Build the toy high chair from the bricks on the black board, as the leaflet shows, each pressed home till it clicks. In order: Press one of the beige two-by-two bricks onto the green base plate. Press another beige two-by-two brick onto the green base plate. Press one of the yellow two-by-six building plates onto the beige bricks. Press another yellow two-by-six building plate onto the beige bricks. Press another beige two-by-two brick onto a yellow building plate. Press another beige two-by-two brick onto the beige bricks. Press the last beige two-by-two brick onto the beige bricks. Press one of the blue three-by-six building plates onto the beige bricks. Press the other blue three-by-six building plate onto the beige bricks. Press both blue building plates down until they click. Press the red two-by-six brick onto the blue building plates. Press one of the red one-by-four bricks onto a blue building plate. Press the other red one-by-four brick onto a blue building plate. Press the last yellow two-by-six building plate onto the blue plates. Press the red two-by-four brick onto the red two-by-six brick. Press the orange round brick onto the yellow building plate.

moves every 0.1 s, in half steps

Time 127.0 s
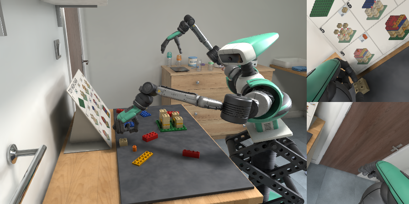C519 R530551650500600500401500516096t515488623i521606624m504606625r487607622l472604602e609559678 L472615479501600500597499522012t517472606i517434608m506456574r490460566l478460559e575576452

L484512483
L495504495
hold
hold
hold
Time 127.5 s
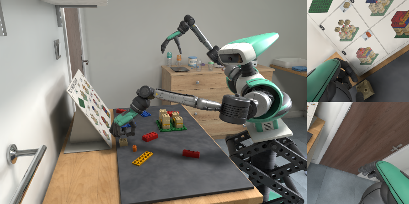C519 R530551650500600500401500516096t515488623i521606624m504606625r487607622l472604602e609559678 L470617476500600500597500522012t517472606i517434608m506456574r490460566l479461559e574577453

hold
hold
L500498502
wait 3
L500506498e500494500
L502514498502498500500
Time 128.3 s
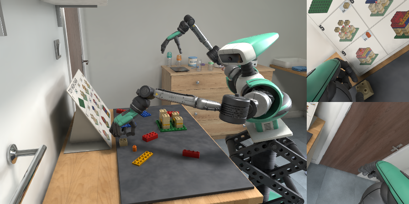C519 R530551650500600500401500516096t515488623i521606624m504606625r487607622l472604602e609559678 L470617477500600500597500522012t517472606i517434608m506456574r490460566l479461559e574576453

L502518498
L502518500
L500514500
L500508500
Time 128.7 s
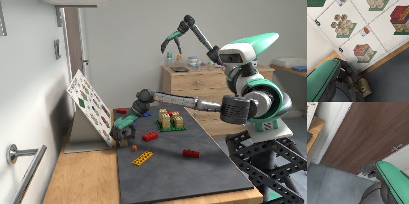C519 R530551650500600500401500516096t515488623i521606624m504606625r487607622l472604602e609559678 L470621476500600501597500523012t517472606i517434608m506456574r490460566l479461559e575577453

L500504500
hold
hold
Lt500495500i500505500
hold
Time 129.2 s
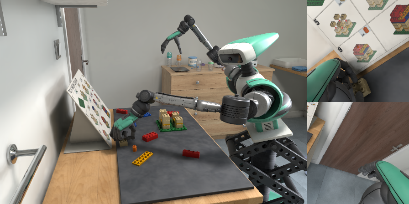C519 R530551650500600500401500516096t515488623i521606624m504606625r487607622l472604602e609559678 L470621476500600501597500523009t517470607i518437608m506456574r490460566l479461559e575577453

Li501505500
Lt500501500i500501500
Lt501497498i501504498m500500499r500500499l500500499
Lt501493496i501508496m500500497r500500497l500500497
Lt502489495i502511495l501500497
Lm500500497r500500497
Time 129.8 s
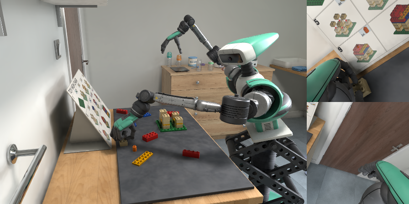C519 R530551650500600500401500516096t515488623i521606624m504606625r487607622l472604602e609559678 L470621476500600501597500523007t517469606i518438607m507456572r490460563l479461557e574577453

L502494502t501488495i502512495m500500497r500500497l501499498
L505486503500504500500m500500497l500500498
L517472511500512500500t501490495i502511495m500500497r500500497l500500498
L535460523500526500500t501493497i501507497m500500497l500500498
